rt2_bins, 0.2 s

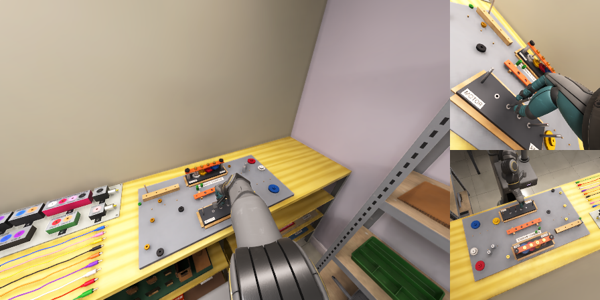R 408 -39 85, 0 0 -100, 100 2 0, 13, tips 12 24 105, 20 45 106, 6 54 105. Base. Camera 20 121 625, 76 -35 -55, -42 -91 0

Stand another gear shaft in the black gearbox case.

0 127 128 142 128 128 128 131 128 121 128 128 135 128 128 135 128 128 128 128
